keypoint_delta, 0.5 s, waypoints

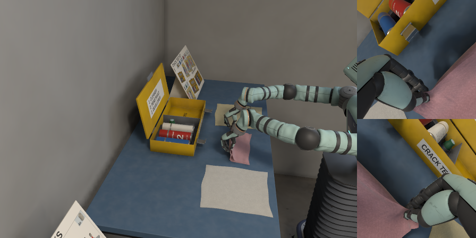R 299 897 1525, 14 99 -3, -97 15 18, 0, tips 14 33 104, 18 42 105, 4 42 105. L 258 898 1310, 14 99 -2, 97 -14 -18, 0, tips 13 -29 104, 18 -39 104, 4 -37 105. Base. Camera 946, 1 49 87, 100 -2 0

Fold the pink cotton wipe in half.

R472526504505498500505499500t503531483i498480489m500490494 L472526505506498500507499500t504469484i496520488m501509494 B499500500
